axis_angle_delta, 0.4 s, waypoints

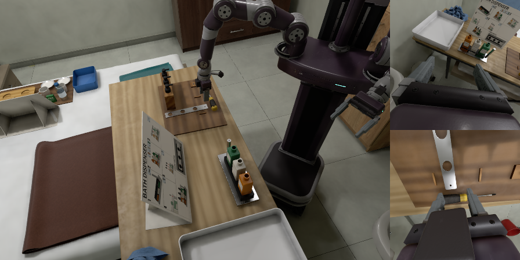R 261 -537 87, 3 -2 -100, -64 -77 0, 56. L 370 137 324, 75 -37 -55, -44 -90 0, 94. Base. Camera 1158 57 1062, -52 -39 -76, -54 84 -7

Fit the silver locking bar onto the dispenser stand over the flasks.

right position: -2.4 -0.2 -2.4; rotation: 0.38 0.33 -0.86 4.3
left position: 0.0 0.0 0.0
base: 0.0 0.0 0.0
